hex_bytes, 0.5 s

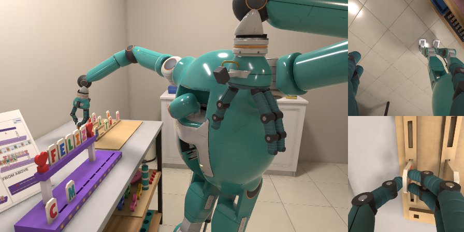R -526 409 1302, -24 97 3, 96 24 -13, 4, tips 0 -11 146, 12 11 147, -12 9 148. L 135 162 455, 0 100 0, -56 0 83, 126, tips 0 75 145, 12 -74 147, -12 -74 147. Base. Camera 488, 0 27 96, 100 0 0

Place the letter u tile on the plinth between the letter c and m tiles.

8058516FF800800800FFF80086A7C88007DE7DF8007B27DD800800800800800800000800800800800800800800800800800800800
